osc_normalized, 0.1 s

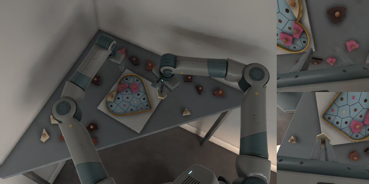R 611 -61 80, 0 0 -100, 85 53 0, 13. L 806 145 68, 16 -14 -98, 63 78 -1, 74. Base. Camera 7 197 1374, 43 -10 -90, -17 -98 2

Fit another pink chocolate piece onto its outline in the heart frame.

[-0.001, 0.120, 0.000, -0.008, 0.005, 0.243, 0.85, 0.103, 0.069, -0.002, -0.022, -0.048, 0.153, -0.15, 0.000, 0.000, 0.000]
